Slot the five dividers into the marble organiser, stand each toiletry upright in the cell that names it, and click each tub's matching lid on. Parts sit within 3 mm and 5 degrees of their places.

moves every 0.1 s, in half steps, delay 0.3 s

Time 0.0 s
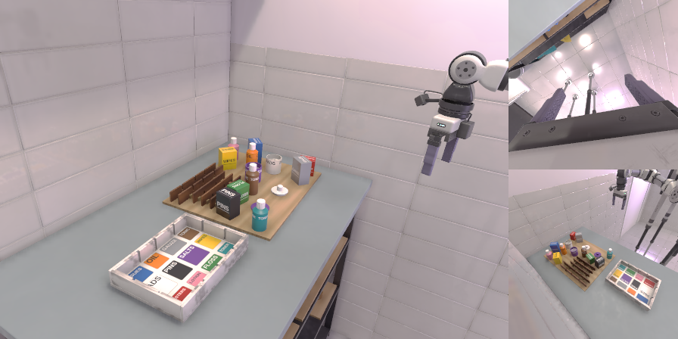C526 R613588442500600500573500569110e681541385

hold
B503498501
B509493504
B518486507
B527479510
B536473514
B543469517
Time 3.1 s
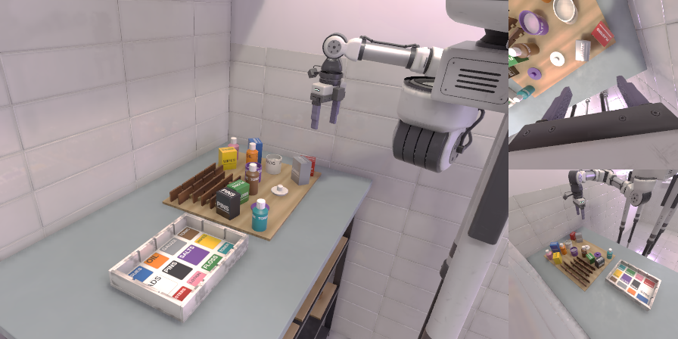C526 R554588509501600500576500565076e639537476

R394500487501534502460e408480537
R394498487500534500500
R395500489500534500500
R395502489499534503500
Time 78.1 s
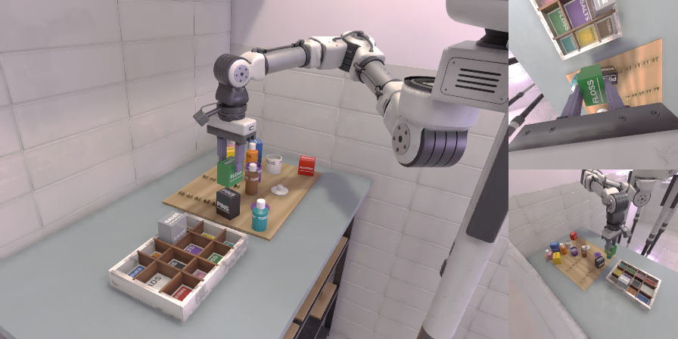C526 R488597443501600501418500557038e562530492

R487548408500492500500e421514467
R489566425500492500500e428530470
R492580447500492500500e444536479
R495572471
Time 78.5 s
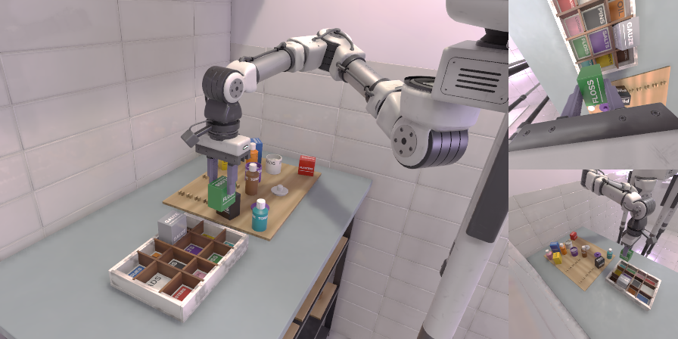C526 R485601422501600501414500551038e545529485

R497552488498498501500
R501528497
hold
hold
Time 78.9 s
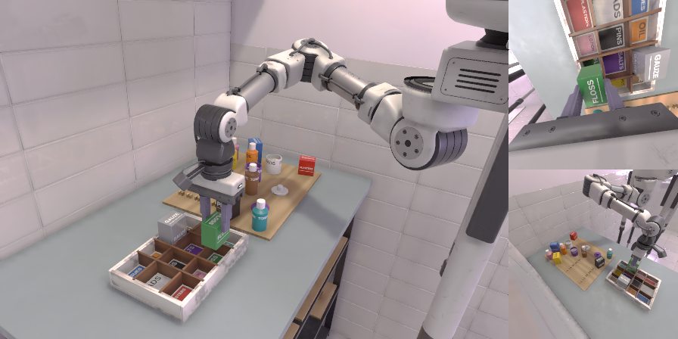C526 R483616409501600501412500547038e533536480

hold
R498512501
R499526503
R501542502
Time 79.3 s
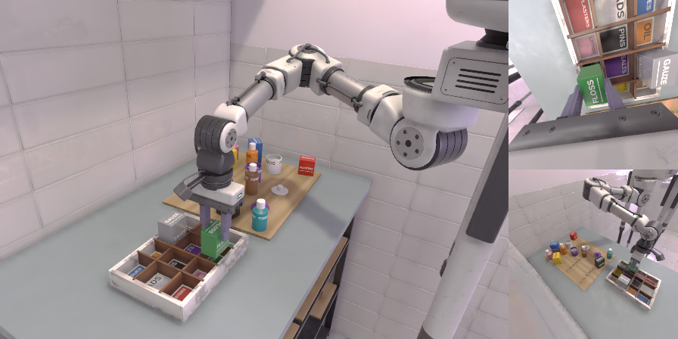C526 R483620409501600500411500546038e532538480

R500546500e488522495
R500538500e491514496
R500522500
R500510500
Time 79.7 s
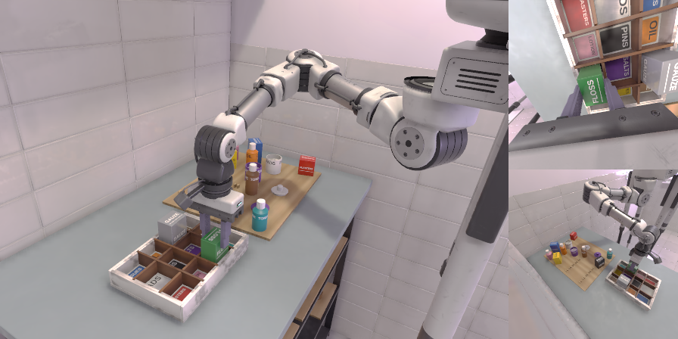C526 R483626409501600500411501546038e531542480

hold
hold
R500500500
hold
hold
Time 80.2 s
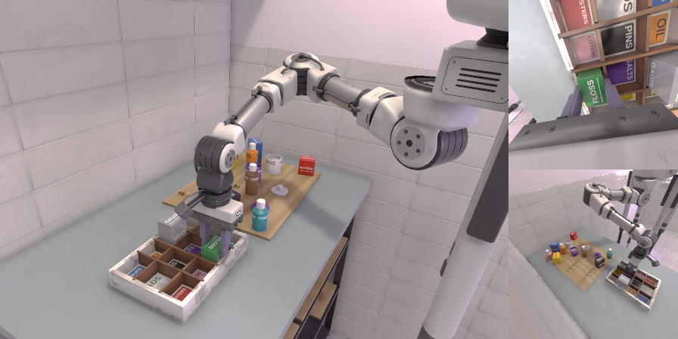C526 R483630409501600501411501546038e530544480

hold
R500500500500500500512
hold
hold
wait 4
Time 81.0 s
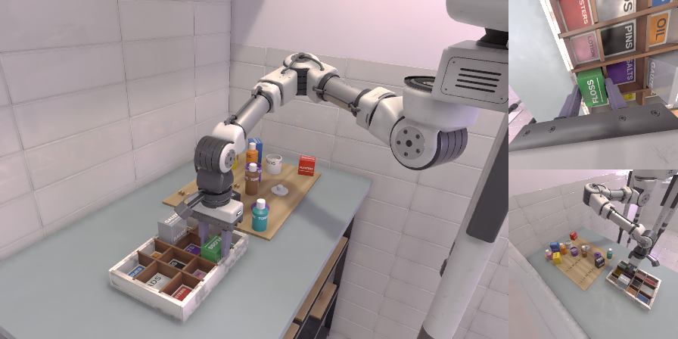C526 R483630409501600500411501546043e530544480

hold
R500470500
R502442508
R512430537
R522436566e574458536
R528450590e590464541
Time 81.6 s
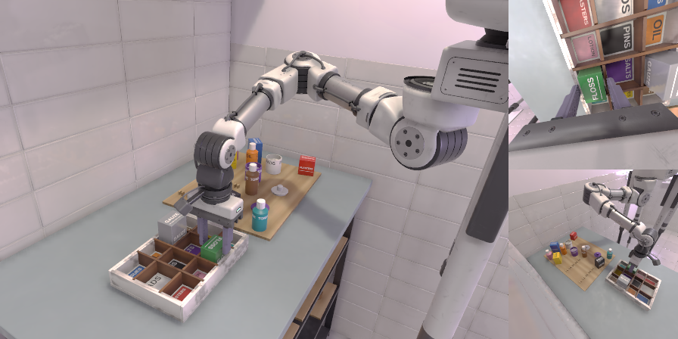C526 R483626409501600500411500546050e530543480

R532466599e600476542
R532478604e603490538
R533486606e599498531
R534490607e597498525
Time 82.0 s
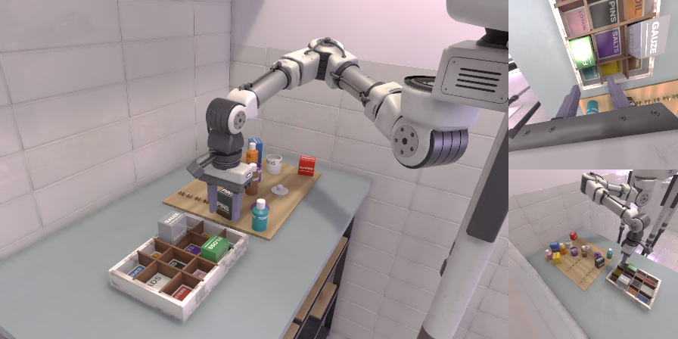C526 R488614424500600500411500546050e544535487

R534492607e593498518
R534494607e590504513
R533498606e583506508
R533500606e578504504
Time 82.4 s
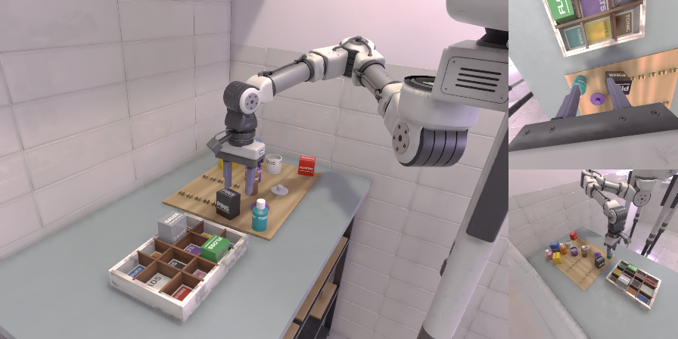C526 R495611447500600500411500546050e566534494

R536500606e572506500
R536500606e564508498
R534502607e558506497
R533504606
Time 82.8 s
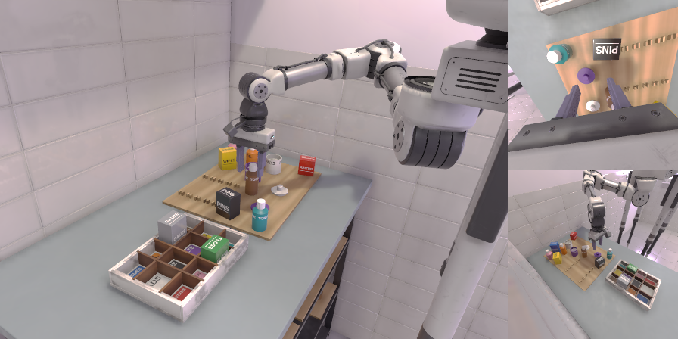C526 R503610470500600500411500546050e584535496

R533504606
R533506606e535512496
R534510607e530512496
R533514606e522516499
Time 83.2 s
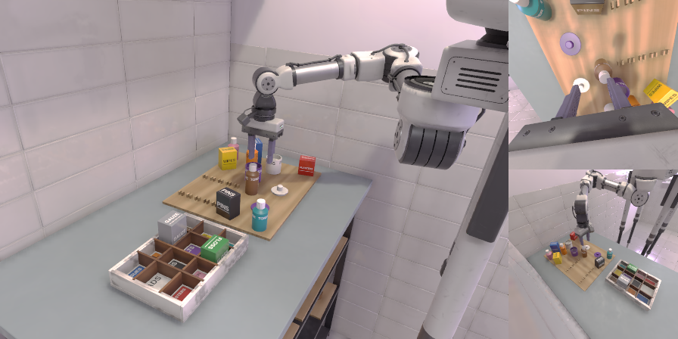C526 R510611492500600500411501546050e597537495

R534518603e514520501
R533528601e508524502
R529540591e500530504
R520546562e496530505
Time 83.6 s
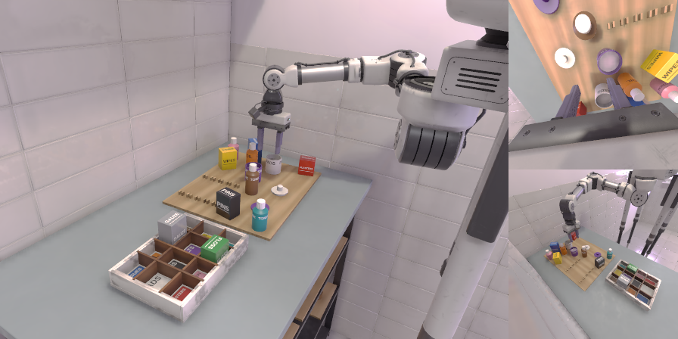C526 R517613515500600500411501546050e603540495

R508542530e499524503
R502526511503500501500
hold
hold
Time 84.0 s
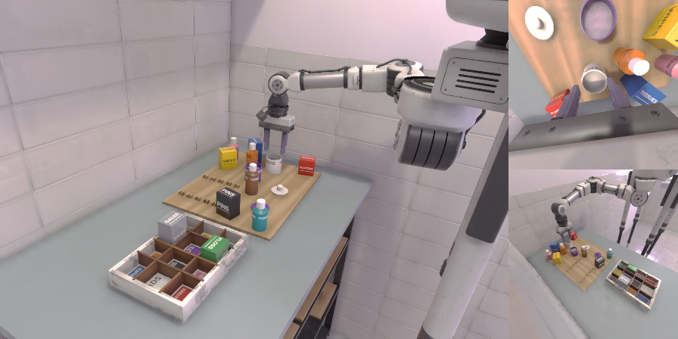C526 R523621531501600500411501546050e603546496

hold
R500500500500500500514
hold
hold
hold
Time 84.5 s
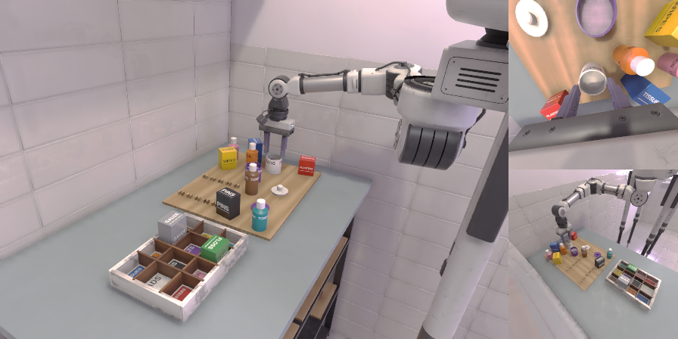C526 R523623532500600501411500546050e603548496

hold
hold
R500508500
R502524499
R501534497
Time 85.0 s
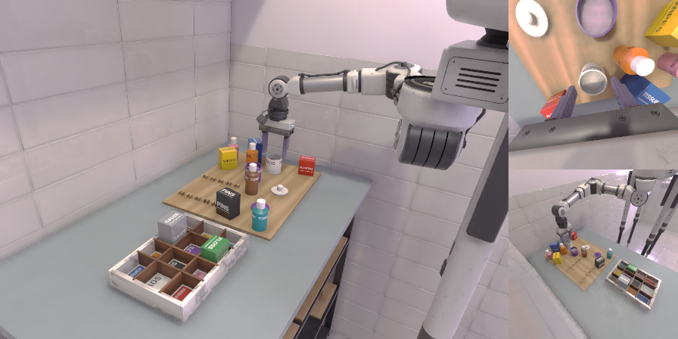C526 R523623532500600501411500546064e603548496

R499532498
R500522500
hold
hold
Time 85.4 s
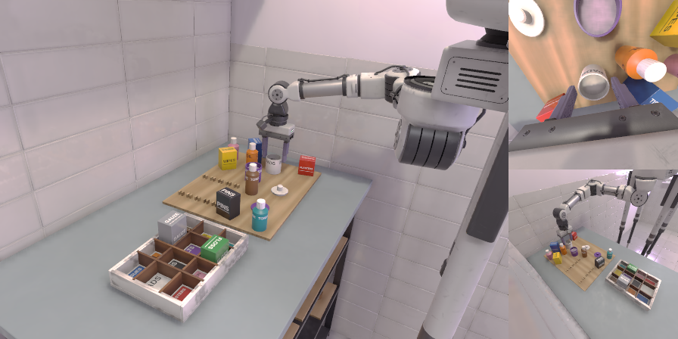C526 R523628532500600500411500546064e603551496

hold
R500500500500500500460
R500500500500500500460
R500500500500500500460
R500500500500500500460
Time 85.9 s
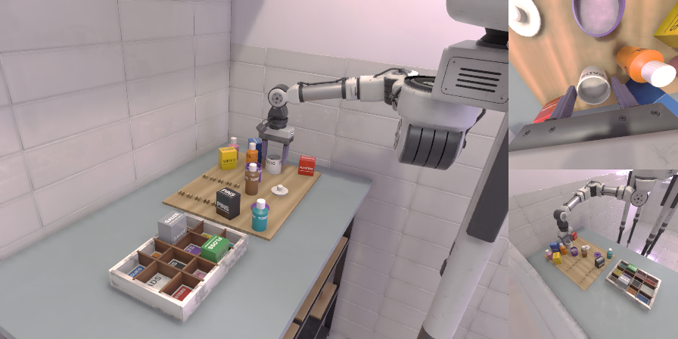C526 R523630532500600501411500546064e603552496

R500500500500500500490
R500500500500500500490
R500500500500500500490
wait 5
R499470498e503482498
R496440493e502464496
R489416481e501452495
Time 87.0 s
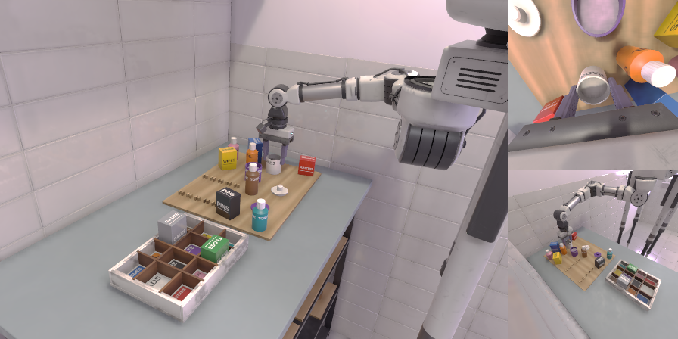C526 R523630532500600501411500546053e603552496

R484410463498500501500e500450493
R474414446e496450493
R467428431e490456494
R460442419e484462496
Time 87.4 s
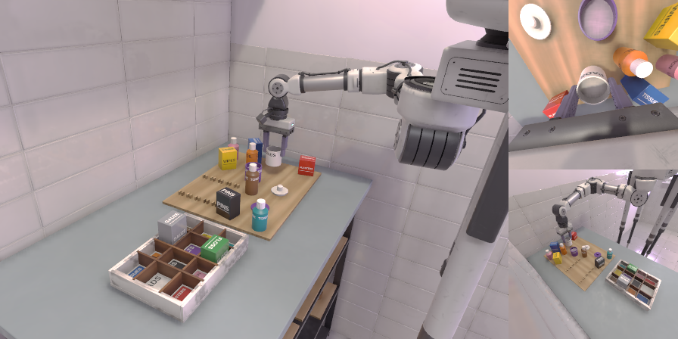C526 R522620530500600501411500546053e603546496

R459452413e479468496
R457462409e473472497
R456468408e468478500
R456476403e461476500
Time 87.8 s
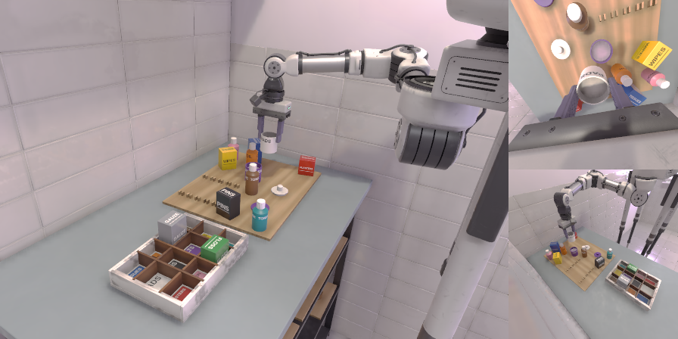C526 R516604516500600501411499546053e602536494

R456482403e456478500
R456486403e451480498
R455488401e446506506
R453492402e439522510
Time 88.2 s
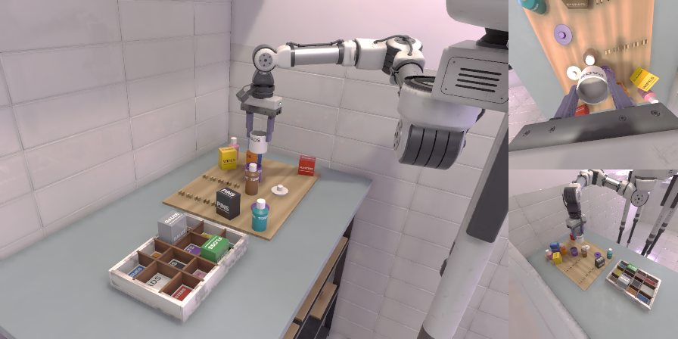C526 R506597496500600501411499546053e595530494

R454494404e433512504
R456496403e428496495
R455498401e425490490
R455500401e419488484
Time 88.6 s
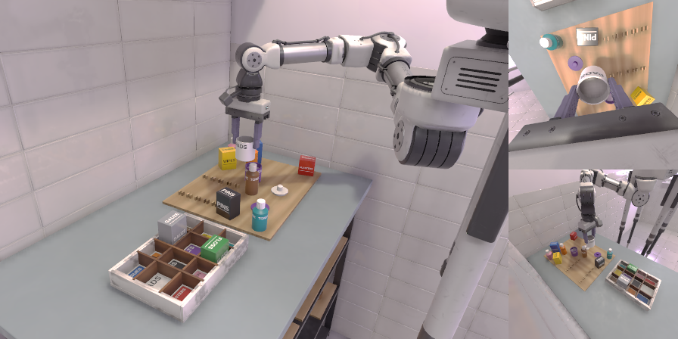C526 R496594475500600501411499546053e584530495

R453502402e417492481
R453504402e414494475
R455504401e414494471
R455506401e414496466
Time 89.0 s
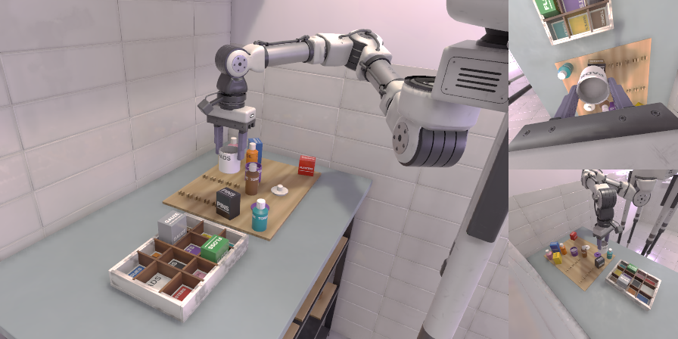C526 R487594455500600501411500546053e567529492

R456510403e413500460
R456514403e415504457
R456516403e417506451
R456520403e418510446
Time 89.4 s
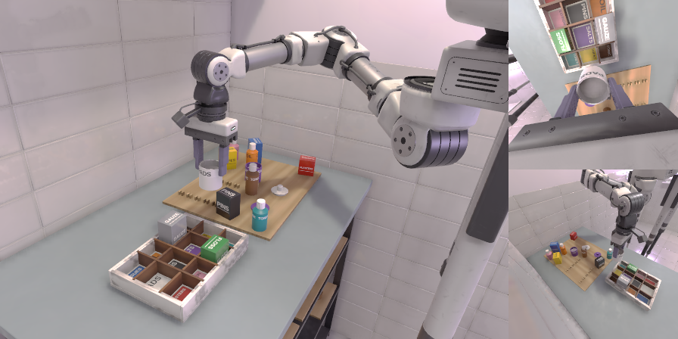C526 R477595434500600501411500546053e548527486

R457526405e421516442
R457536409e424522440
R459544413e431524440
R465562423498500501500e439534445
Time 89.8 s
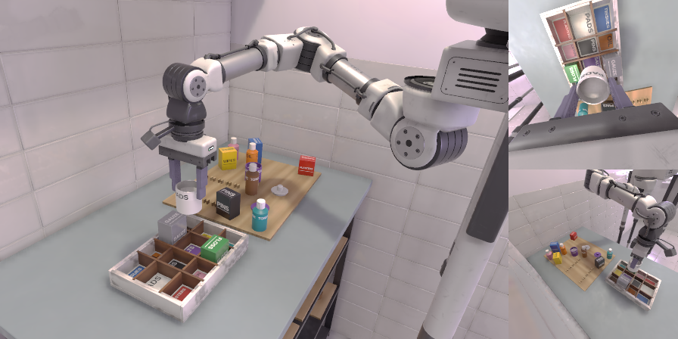C526 R467598413500600501411500547053e530529475

R472574440e451540454
R482568464
R492552486
R499528498
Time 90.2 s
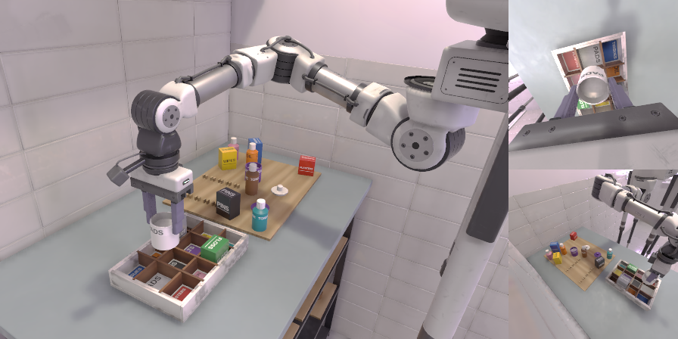C526 R458608395500600500411500547053e514534462

hold
hold
hold
R498512501502500499500
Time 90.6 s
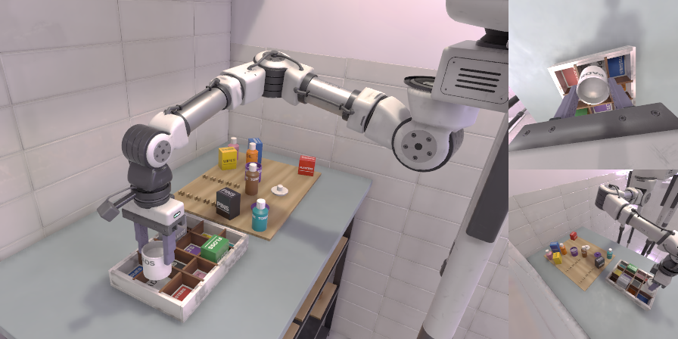C526 R456620390500600500411500546053e510541458

R498526501
R498542501
R500548500e494522497
R500538500e496512498
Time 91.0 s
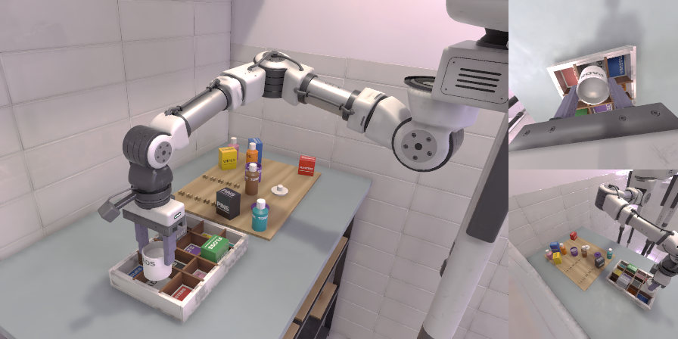C526 R456620390500600500411500547053e509541458

R500522500
R500510500
hold
hold
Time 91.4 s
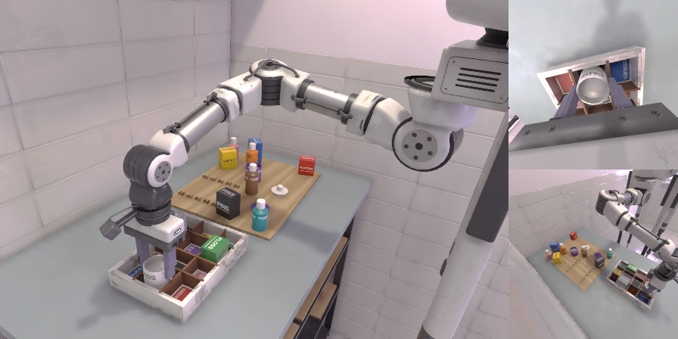C526 R456629390500600501411500547053e508546457

R500502500500500500511
hold
hold
hold
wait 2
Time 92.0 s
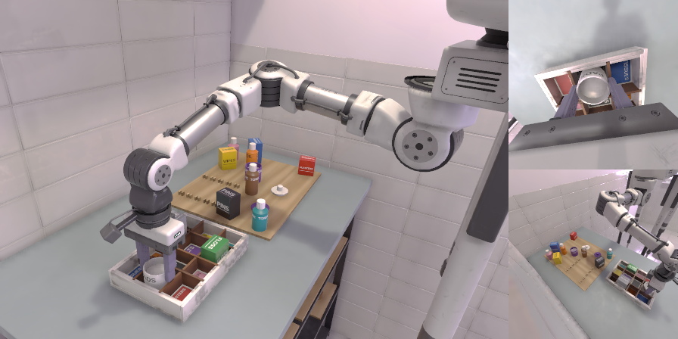C526 R456630390500600501411500547056e508546457

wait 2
R503472501
R506442506
R520432530500498500500e529460530
R538438559500496500500e550454552
R551454577499496498500e566462566
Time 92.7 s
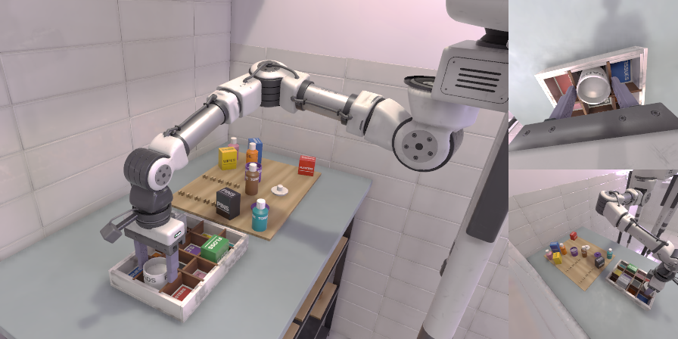C526 R456628390500600501411500547064e508545458

R558468584499496498500e575474570
R560478588500494500500e581480569
R558484589e585482564
R558486589502496499500e589484559
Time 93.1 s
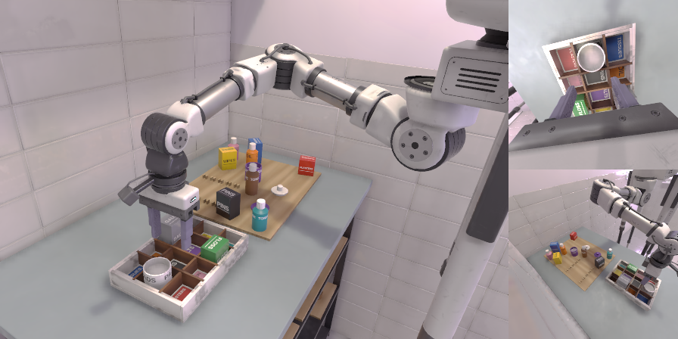C526 R463616401500600501411500545064e518537468

R561490590501496497500e594490555
R561492590499496498500e597492548
R559494591500494500500e600492542
R559496591502494499500e601494535
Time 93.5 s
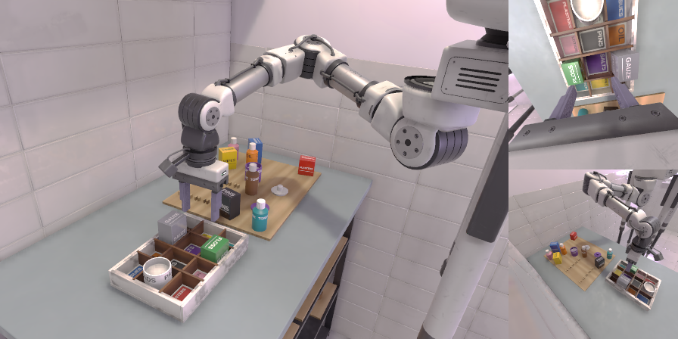C526 R476611419499600501409499542064e537533482

R561496590e602498529
R561496590499496498500e605500523
R561498590500494500500e606500515
R561500590e602502508
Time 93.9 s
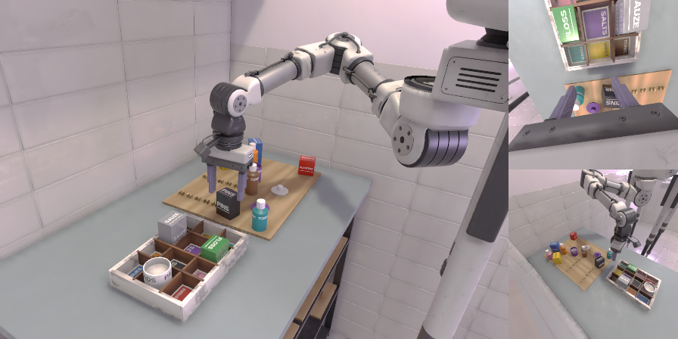C526 R489610439500600500407500538064e558531491

R559500591502496499500e596504503
R559502591501496497500e593504497
R561502590499496498500e590506492
R561502590500496500500e588508489
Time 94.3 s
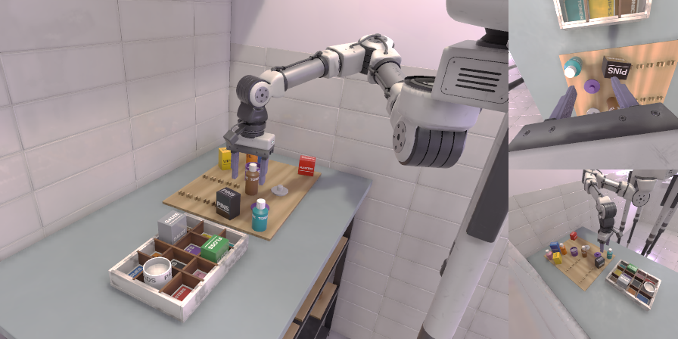C526 R502609458500600500406499535064e581531495

R561502590502494499500e580510486
R561504590e573510483
R561504590500496500500e565510481
R561506590500496500500e561510481
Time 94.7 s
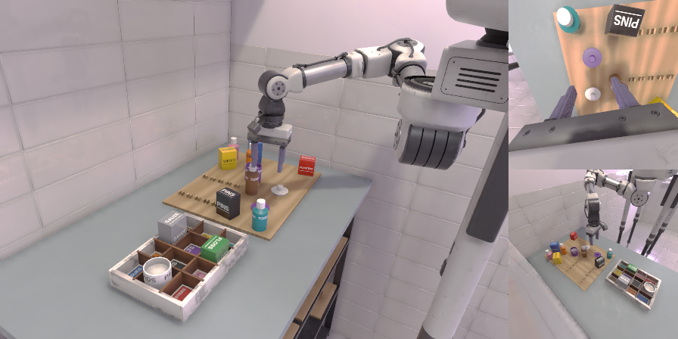C526 R515610477500600500405500532064e601533493

R561506590500496500500e550512483
R561508590502496499500e546514483
R560510588502494499500e538514485
R560514588e532518488
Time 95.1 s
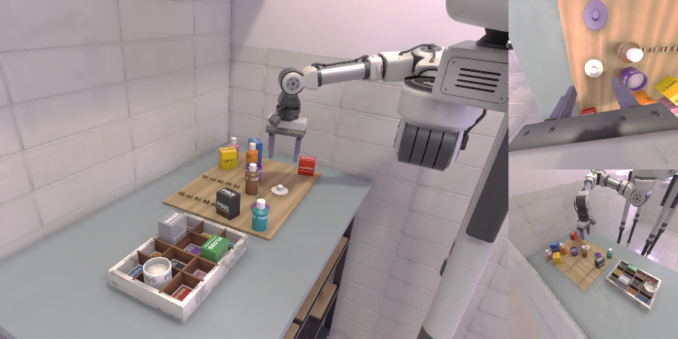C526 R528611496500600500404500528064e616535490

R560518588500496500500e529520490
R558528584500496500500e518520495
R552536579502496499500
R536540555
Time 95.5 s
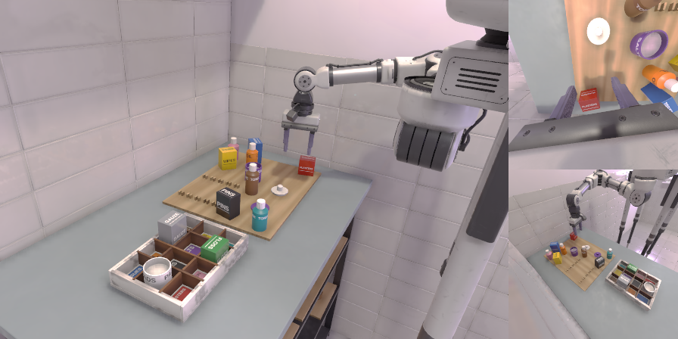C526 R541613515500600500403500525064e624539487

R519538528501498502500
R508524509
R501510502
R499500498502500499500
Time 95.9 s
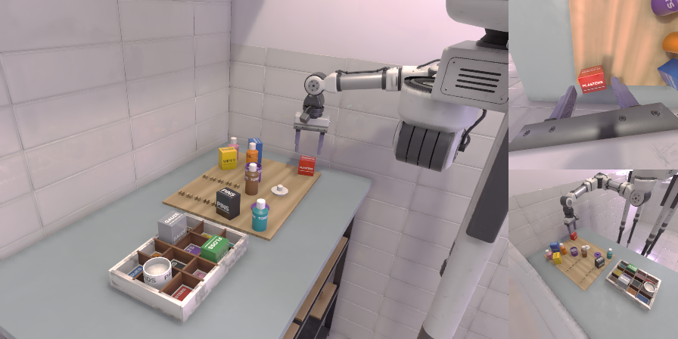C526 R552620531500600500403500522064e627545486

R499500498
R500502500
R498516501
R497532499
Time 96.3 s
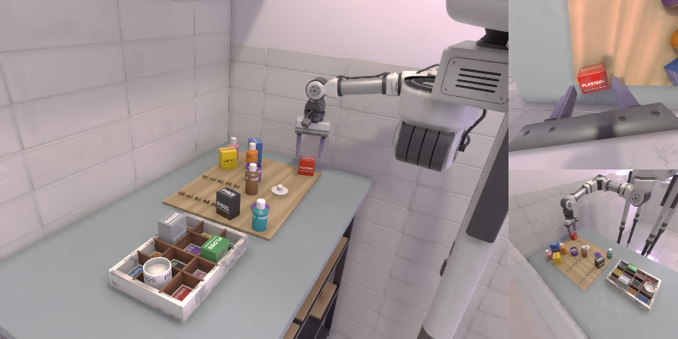C526 R553623532500600500402500522064e628547486

R499536498e494514506
R499528498e495504503
R500514500e497502502
Re498504501
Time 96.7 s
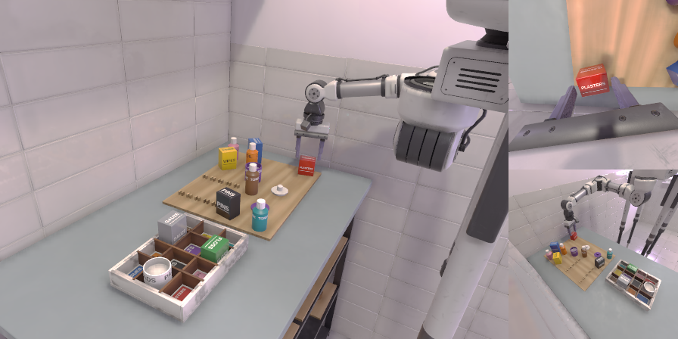C526 R553626532500600500402500522064e627549486

hold
hold
R500500500500500500460
R500500500500500500460
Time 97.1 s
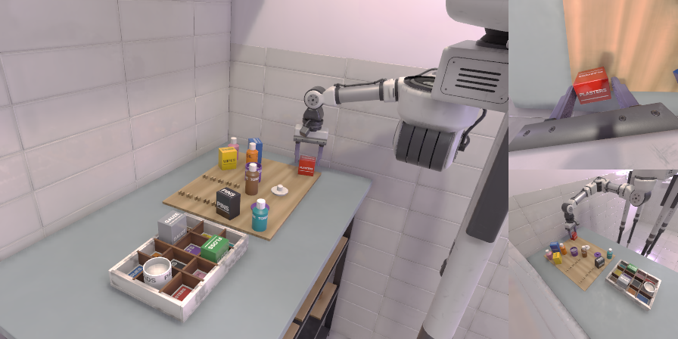C526 R552630532500600500402500522064e627550487

R500500500500500500460
hold
hold
R500500500500500500490
R500500500500500500490
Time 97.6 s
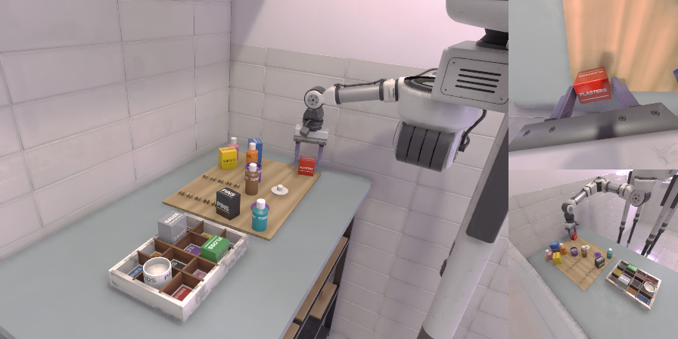C526 R552630532500600500402500522064e627550487

R500500500500500500490
R500500500500500500490
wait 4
R498470497500498500500
R494440490500494500500
R483420471500488500500
R471418450499484498500e496450493
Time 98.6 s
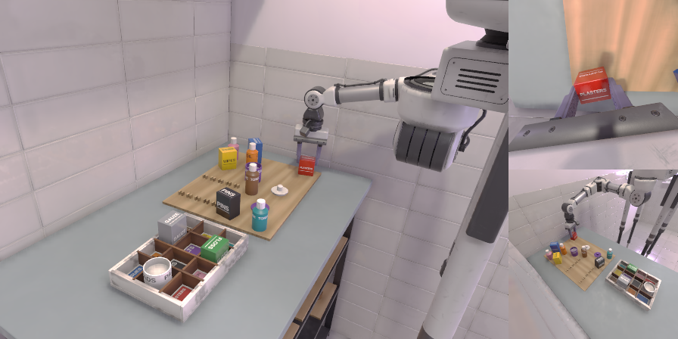C526 R552630532500600500402500522052e627550487

R461428432499480498500e493452495
R454442420500478500500e489460497
R452456412500478500500e487472501
R449466407498478501500e480478505
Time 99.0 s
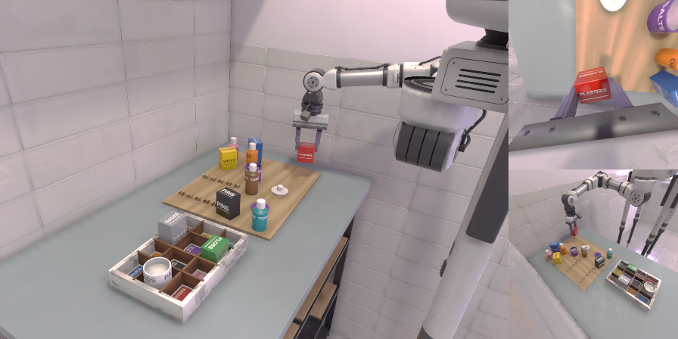C526 R548613524500600501401500512052e627542485

R448474405498478501500e473482509
R448480405500476500500e463484512
R445484405500476500500e458486515
R447486404497478499500e450488517
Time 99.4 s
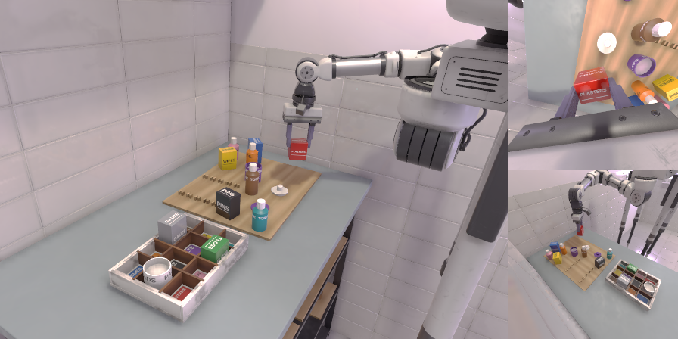C526 R537604505500600501400500496052e625535485

R447488404498478501500e444488518
R447492404498476501500e435490519
R446494402498476501500e428490519
R446496402500476500500e418492517
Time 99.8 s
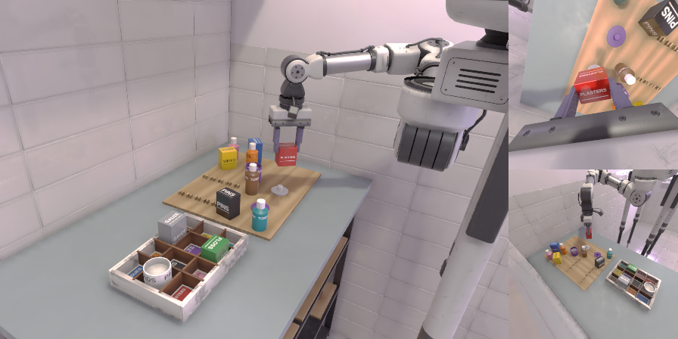C526 R526601484501600501402501479052e616531488

R446498402500478500500e409492515
R446500402498478501500e405494511
R446500402498476501500e399494505
R447500404498476501500e392516504
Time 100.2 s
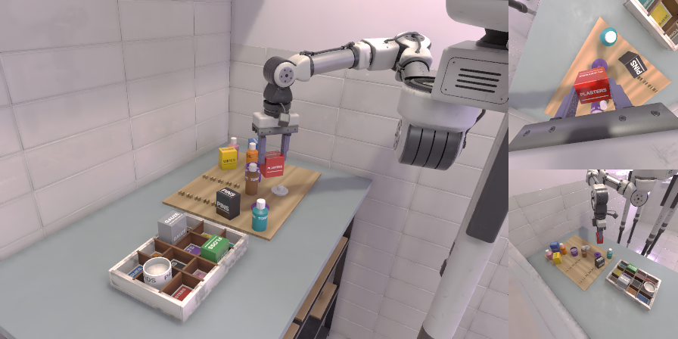C526 R514600464500600501408501462052e600529492

R447502404500478500500e386532503
R447504404500478500500
R446506402500476500500
R446506402498476501500e387504468
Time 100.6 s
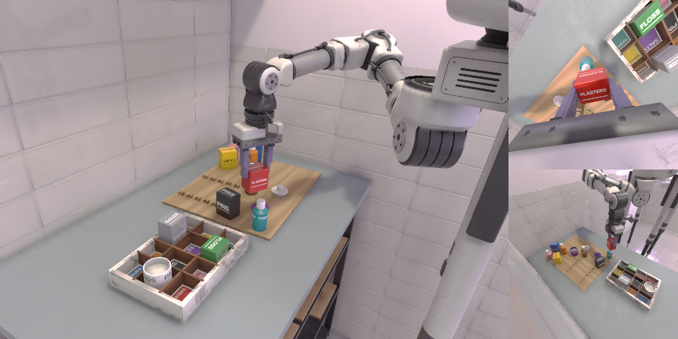C526 R503600443500600501416500446052e578529494

R447508404498476501500e391502459
R447510404498478501500e394504452
R449514403498478501500e396510444
R447518404500478500500e400514438
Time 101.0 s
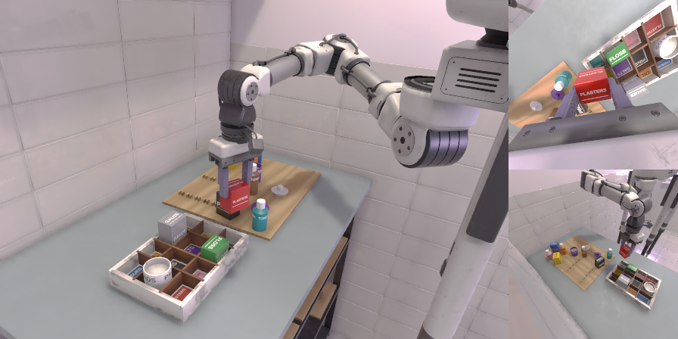C526 R491601422500600501426501432052e553532490

R448522405501476502500e407518434
R449530407499476503500e415524431
R453542414498478501500e424530433
R459554424500480500500e436534437
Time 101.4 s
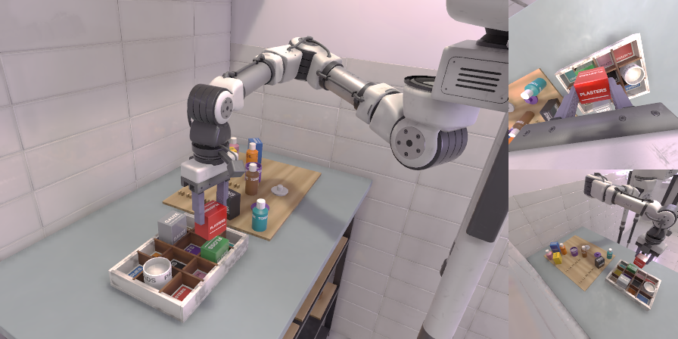C526 R480605401501600501439501421052e530534478

R472556451498486501500e457536458
R487548477498492501500e480526481
R495528496e494516497
hold
